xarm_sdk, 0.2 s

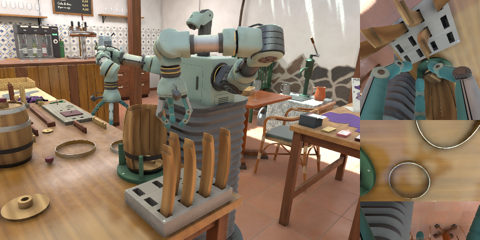R 391 -230 150, -1 0 -100, -50 -87 0, 142, tips 0 -108 127, 96 55 129, -95 55 129. L 441 294 282, -12 -1 -99, 99 0 -12, 33, tips 0 25 146, 21 -12 147, -21 -12 146. Base. Camera 966 925 545, -63 -72 -30, -76 65 3
right.set_servo_cartesian([391.1, -230.3, 149.7, 179.9, 0.3, -30.0])
right.set_gripper_position(850)
right.move_thumb(0.0, -108.3, 127.4)
right.move_index(95.6, 54.5, 128.7)
right.move_middle(-94.6, 54.8, 129.2)
left.set_servo_cartesian([440.9, 294.3, 282.3, -173.3, 0.6, 90.0])
left.set_gripper_position(198)
left.move_thumb(0.0, 24.8, 146.4)
left.move_index(21.3, -12.3, 146.6)
left.move_middle(-21.1, -12.2, 146.5)
base.move(0.0, 0.0, 0.0)

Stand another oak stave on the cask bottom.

right.set_servo_cartesian([391.1, -230.0, 149.8, 179.8, 0.3, -30.0])
right.move_thumb(0.0, -109.1, 126.6)
right.move_index(95.7, 54.7, 128.5)
right.move_middle(-96.1, 54.9, 127.8)
left.set_servo_cartesian([456.1, 321.8, 280.8, -173.7, 0.1, 89.9])
left.set_gripper_position(201)
left.move_thumb(0.0, 25.4, 146.2)
left.move_index(20.9, -12.7, 146.5)
left.move_middle(-21.7, -12.6, 146.9)
